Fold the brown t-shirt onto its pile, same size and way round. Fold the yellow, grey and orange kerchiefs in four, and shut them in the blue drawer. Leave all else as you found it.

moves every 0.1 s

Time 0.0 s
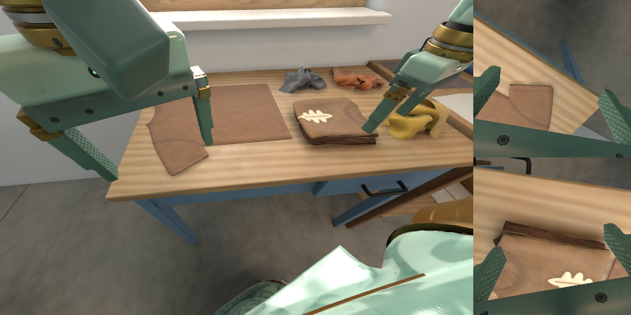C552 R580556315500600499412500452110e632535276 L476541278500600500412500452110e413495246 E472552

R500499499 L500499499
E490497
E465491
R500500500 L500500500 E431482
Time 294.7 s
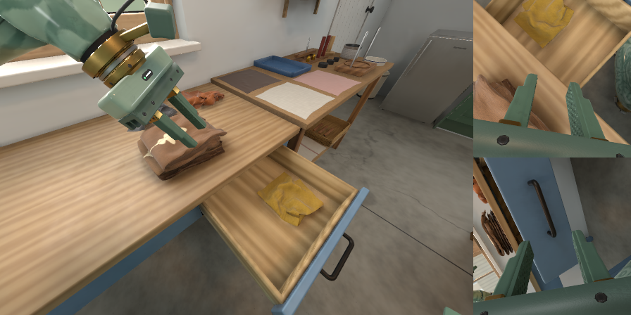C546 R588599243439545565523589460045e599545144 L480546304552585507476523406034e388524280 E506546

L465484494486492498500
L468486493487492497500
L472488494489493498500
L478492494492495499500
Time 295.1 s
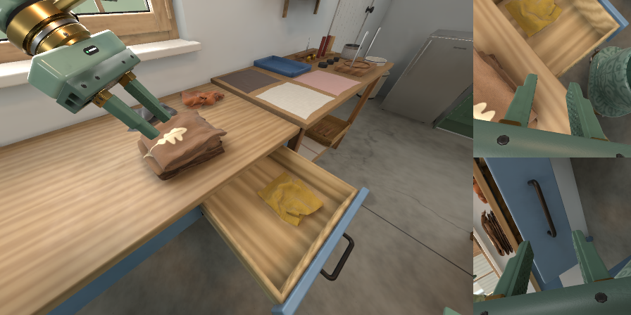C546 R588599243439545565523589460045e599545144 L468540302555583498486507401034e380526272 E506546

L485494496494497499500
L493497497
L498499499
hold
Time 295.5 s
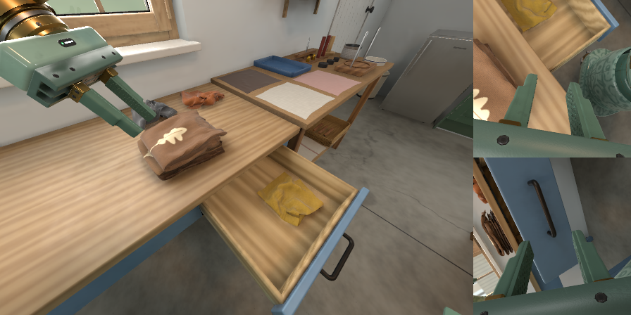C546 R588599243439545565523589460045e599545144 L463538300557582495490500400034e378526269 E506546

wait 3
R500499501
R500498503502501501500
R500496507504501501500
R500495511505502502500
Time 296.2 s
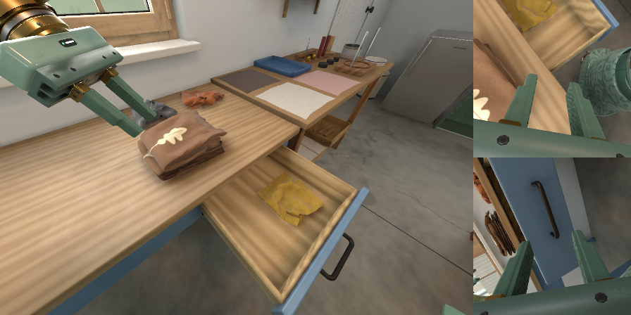C546 R588598244439543566522590462045e599546145 L463538300556582495490500400034e378526269 E506546

R500493515506502503500e503513503
R500490519508503504500e504515505
R500488522510504504500e503518505
R500485525511505505500e502522506
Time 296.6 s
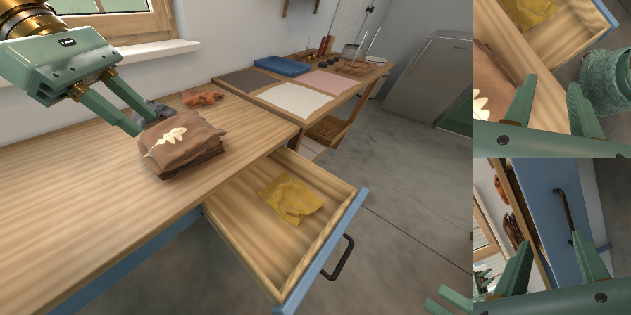C546 R588594253440532573516595472045e600552146 L463538300556582495490500400034e378526269 E506546

R501482528512505506500e505524509
R502480531514505507500e505529512
R503477532515506508500e506529514
R504473533515506509500
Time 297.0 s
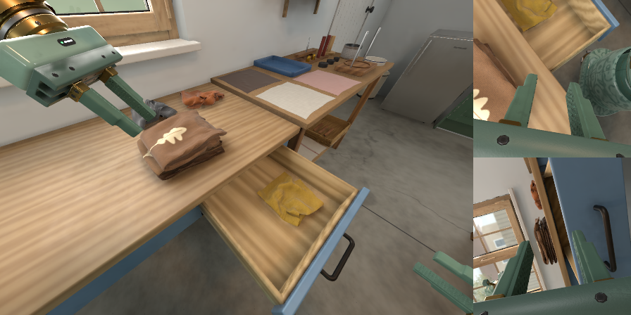C546 R588586265444511582505599490045e603563151 L463538300556582494490500400034e378526269 E506546

R504470534515506510500e507531520
R505468534515506510500e506533524
R505465535515506511500e506533527
R505462534515505512500e507532531
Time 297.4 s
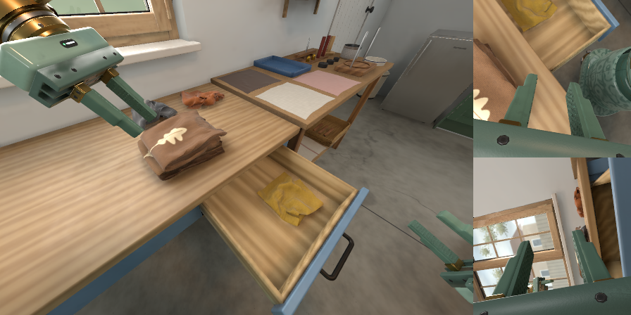C546 R590573281451485586490599511045e606577161 L463539300556582495490500400034e378526269 E506546

R505461534514505513500e508530535
R505459533513504513500e508528538
R505457532512503513500e509525542
R503455532511502513500e510522545
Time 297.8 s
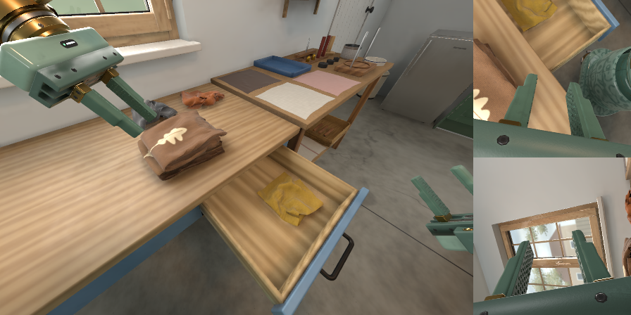C546 R592556295460461583473591530045e609589177 L463539300556582495490500400034e378526269 E506546

R501454531510501513500e510518548
R500453529508500513500e510513549
R498452528507498512500e511508551
R494452526505497510500e510503552
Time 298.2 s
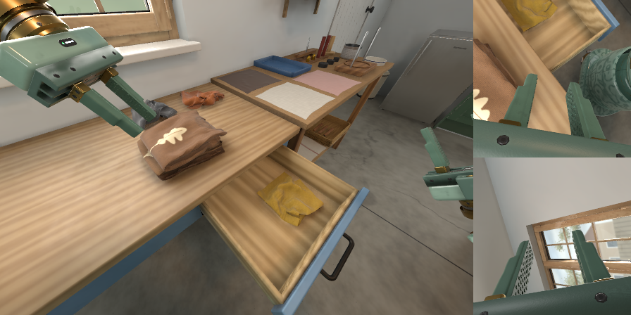C546 R592536308469444577457581541045e614594198 L463538300556582495490500400034e378526269 E506546

R491450524504496508500e511497552
R488449522503495507500e511491551
R485450519502494505500
R482452517499494503500
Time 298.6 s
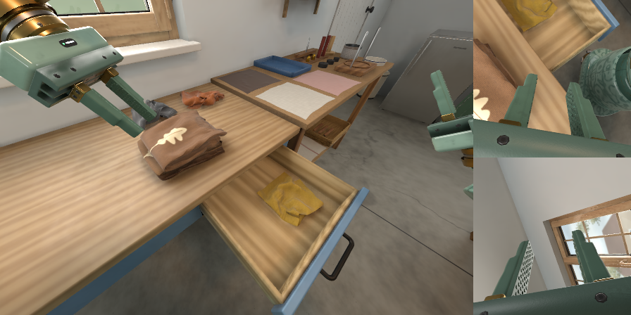C546 R587516318470438572447574541045e618591220 L463538300556582495490500400034e378526269 E506546

R479459518495494502500e511476543
R475473525486494500500e512471540
R472497533476495496500e514466533
R473519533469496491500e515463524
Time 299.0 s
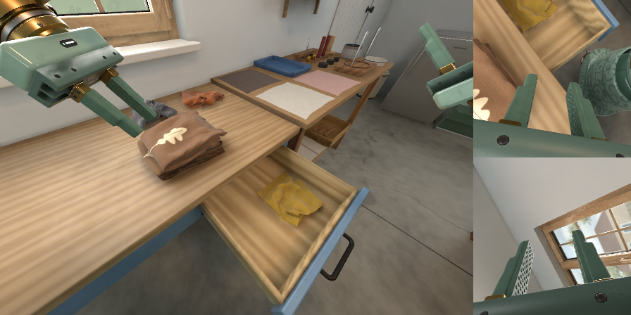C546 R578505328465452580444580523045e623579237 L463538300556582495490500400034e378526269 E506546

R476534527465497487500e514463516
R479542516465497484500e514461511
R485544505466498482500e514460507
R493543496467499481500
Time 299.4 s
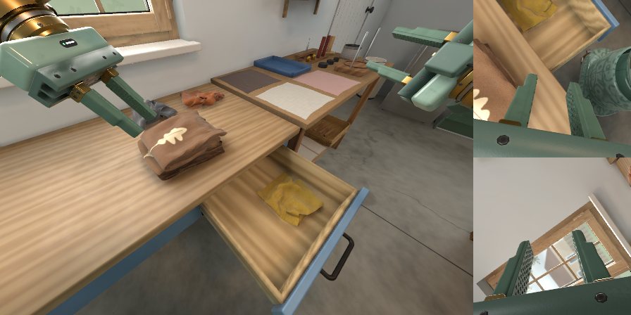C546 R570521336458502591462590480045e628564242 L463539300556582495490500400034e378526269 E506546

R501536488470500482500
R509529482474502483500e510462497
R516525478477504484500e509464493
R522521476478505485500e508469491
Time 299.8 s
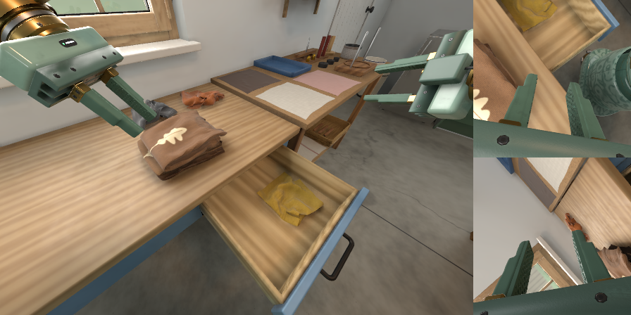C546 R572533331465541584480584450045e633548241 L463538300556582495490500400034e378526269 E506546

R525518474480505486500e506473490
R528514473481505487500e505476489
R529512472483505488500e505479486
R528509471484505490500e504482486
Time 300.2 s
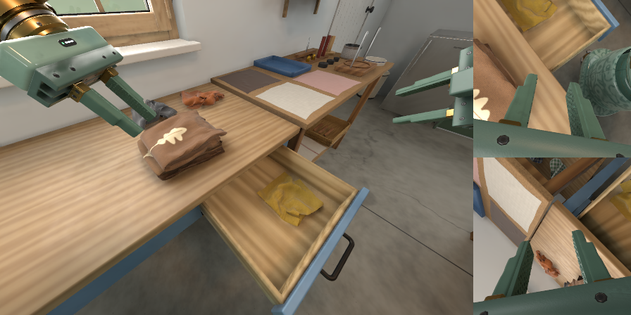C546 R583540320481568570489570429045e636538236 L463538300556582495490500400034e378526269 E506546

R527507472486505491500e503486487
R525505474488505492500e503487486
R523504475489504493500
R520502477490503494500
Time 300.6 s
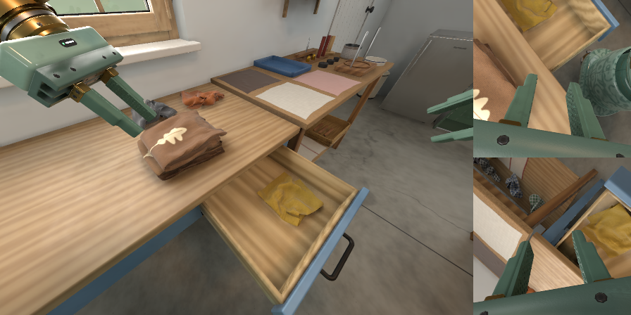C546 R595543308496583555491555417045e637533229 L463538300556582495490500400034e378526269 E506546

R518501480492503495500
R514501483493502496500e502496492
R512501485494502497500e501495493
R510500488495501497500e501496494
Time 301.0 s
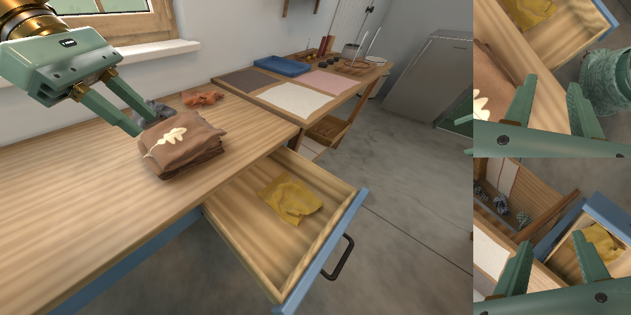C546 R602544300502589546491546412045e638532225 L463538300556582495490500400034e378526269 E506546

R507500492497501498500
R504500495498501499500
R502500497
hold
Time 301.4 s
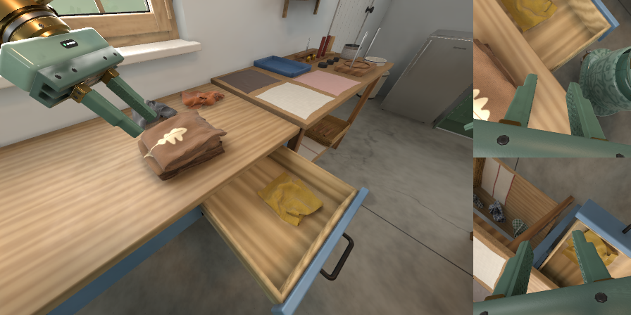C546 R604544298504590543491543410045e638531225 L463539300556582495490500400034e378526269 E506546

hold
hold
B500500502
B501500509
B503501520
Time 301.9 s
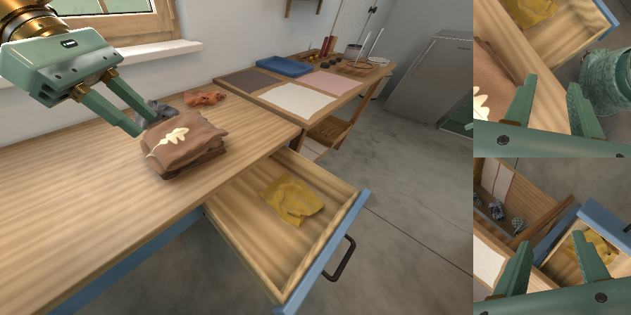C546 R604544298504590543491543410045e638531225 L463539300556582495490500400034e378526269 E506546

B504501532
B505502544
B506502554
B508502562
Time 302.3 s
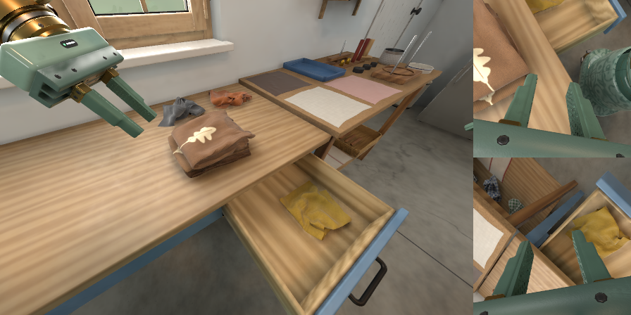C546 R604544298504590543491543410045e639531221 L463539300556582495490500400034e380526271 E506546

B508502568
R500500499 B509503574
B509503578
B510503581
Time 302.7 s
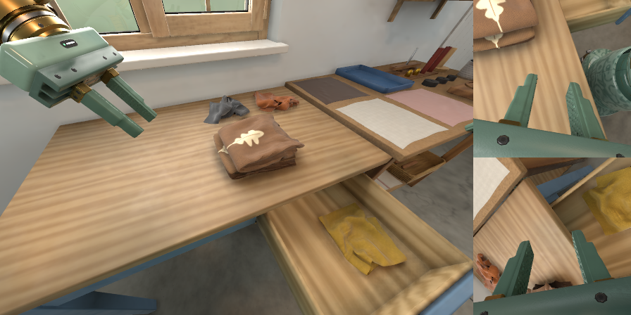C546 R604544298504590543491543410045e638531224 L463539300556582495490500400034e378526269 E506546

B510503581
B510504579
B509504577
B508503571
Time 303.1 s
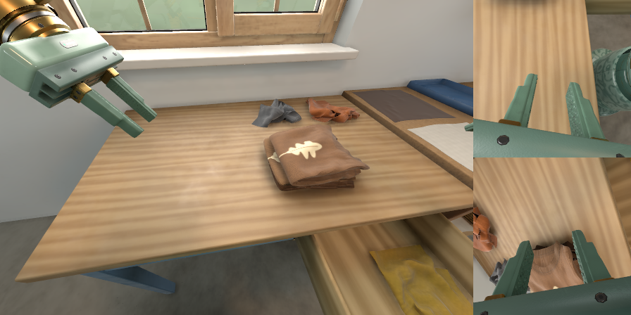C546 R604544298504590543491543410045e639531220 L463539300557582495490500400034e381526272 E506546

B507502564
B507502556
B506502548
B505501537
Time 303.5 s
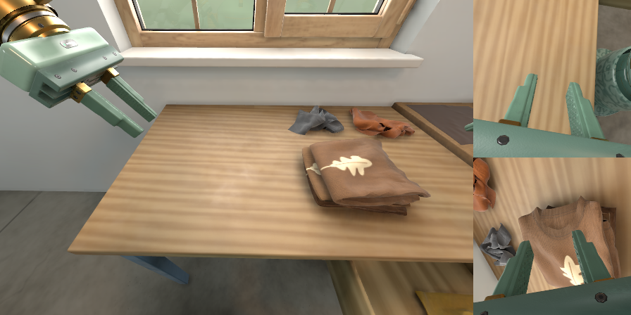C546 R604544298504590543491543410045e639531222 L463539300557582495490500400034e379526270 E506546

B503501526
B502500514
hold
hold
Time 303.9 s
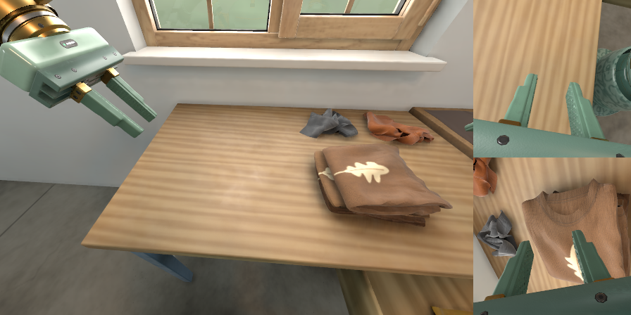C546 R604544298504590543491543410045e638531224 L463539300556582495490500400034e378526269 E506546

hold
hold
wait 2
R498499504500498499500
R494500510499495498500
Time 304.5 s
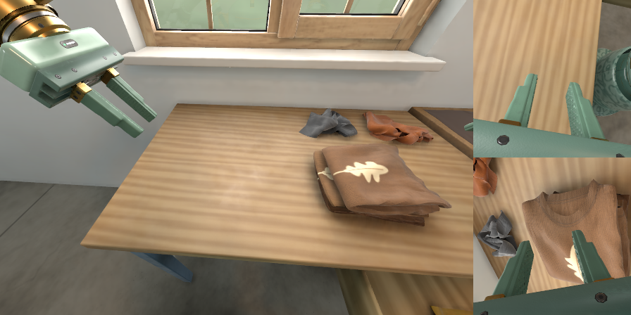C546 R604544298504590543492543410045e638531225 L463539300556582495490500400034e378526269 E506546

R491500517499491497500
R488500522499489496497
R486500527499486495500
R485501530499484494500
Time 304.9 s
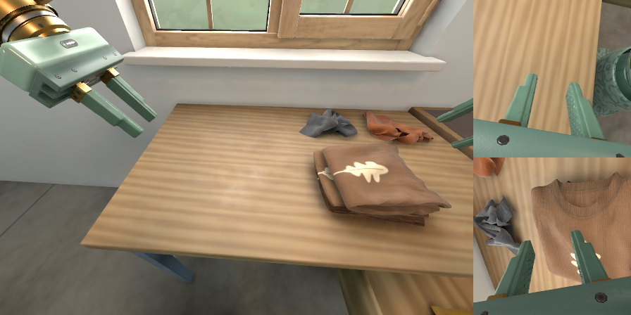C546 R599545307503591542509541409042e635530235 L463539300556582495490500400034e378526269 E506546

R484502530498484494500
R484502530499484494500
R485502529499484494500
R485502528499484494496
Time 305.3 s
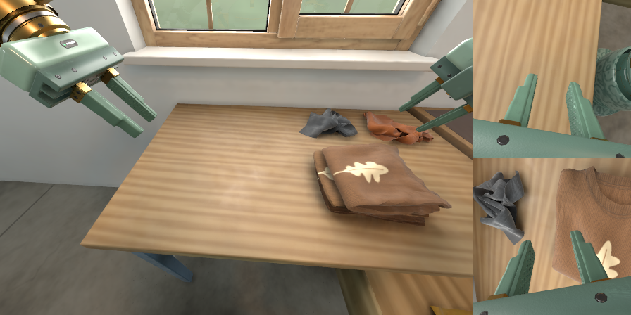C546 R594546319501592540531538413042e630530249 L463539300556582495490500400034e378526269 E506546

R485503526499483494500
R486504526499483494500
R486504525499484494500
R486504524499484494500
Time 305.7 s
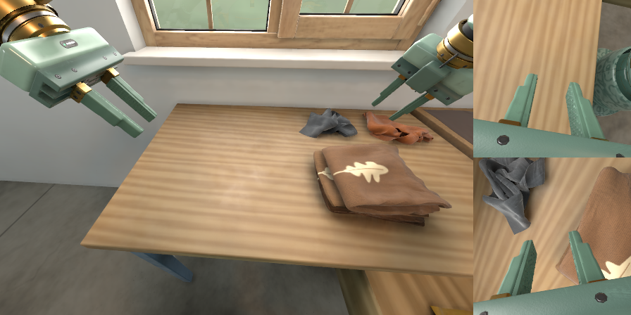C546 R588547330500593537554532422038e622532260 L463539300556582495490500400034e378526269 E506546

R486504522499484494500
R487504521499484494496
R487505520499483494500
R487506520499484494500
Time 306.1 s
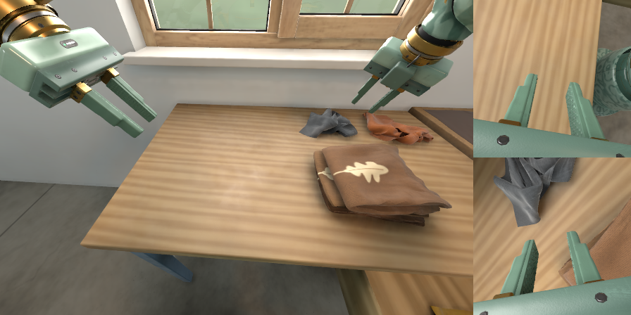C546 R581550341499594535576523439034e615533269 L463539300556582495490500400034e378526269 E506546

R487507519499484495500
R487509518499483495500
R488511517500483496500
R488514517500483496500
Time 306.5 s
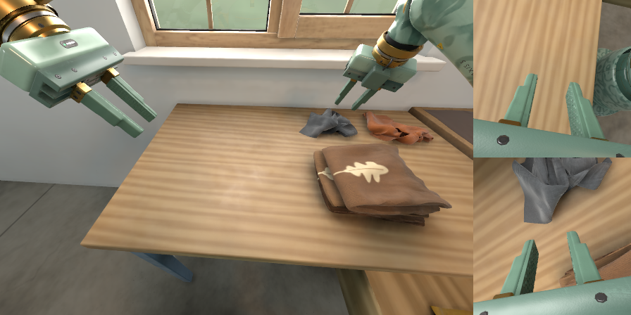C546 R576554349498595532590516459034e607536276 L463539300556582495490500400034e378526269 E506546

R488515516500483495500
R488517516499483495500
R489518515499484496500
R490520514499483496500
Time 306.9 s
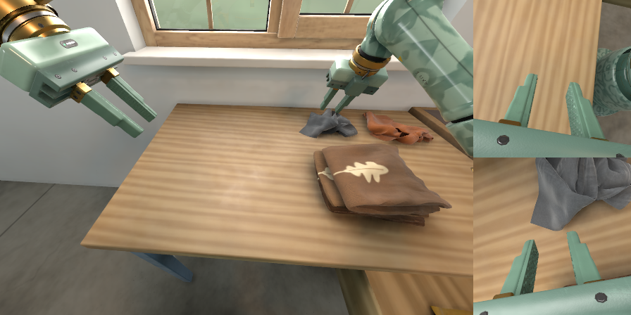C546 R572560355496595530597510479034e599541281 L463539300556582495490500400034e378526269 E506546

R489521513500483495500
R490522512500484495500
R491520510500485496500
R492518508500487497500
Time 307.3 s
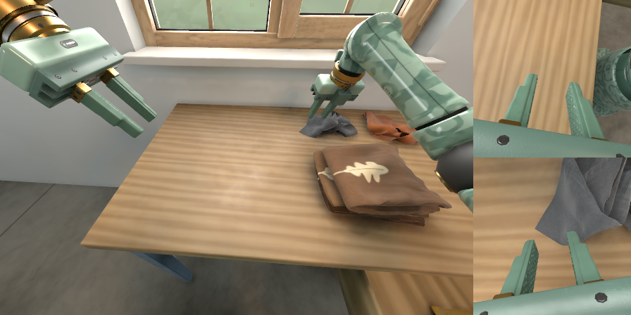C546 R567571361496596527600503506034e592546284 L463539300556582495490500400034e378526269 E506546

R494513505500490497500
R496509503500493498500
hold
R500501500500499500500
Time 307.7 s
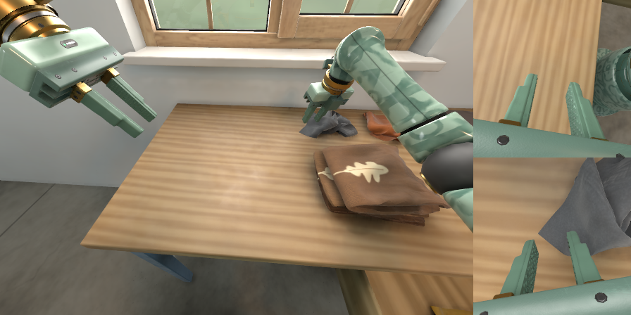C546 R565575363495596526599500517034e589548285 L463539300556582495490500400034e378526269 E506546

hold
hold
hold
R500498500e505491499
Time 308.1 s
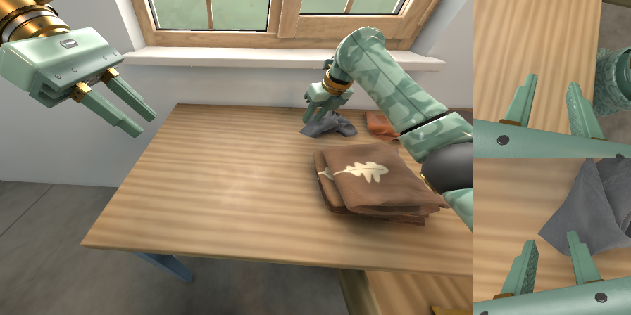C546 R565576363495596526599500517034e589548285 L463539300556582495490500400034e378526269 E506546

Re508485498
R500499499e509483497
Re508483497
Re507482497
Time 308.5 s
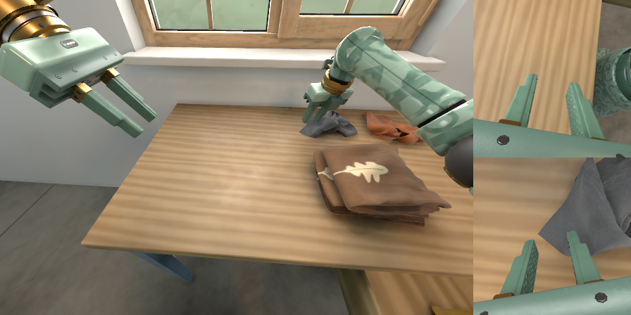C546 R565575363495596526599500517034e593541284 L463539300556582495490500400034e378526269 E506546

Re505484498
R501499499500500500500
hold
hold
hold
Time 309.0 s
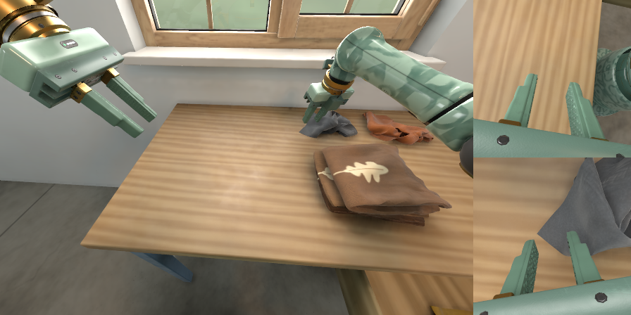C546 R565575363495596526599500517034e594537283 L463539300556582495490500400034e378526269 E506546

R500501500
R500504500
R501508500
R502510501
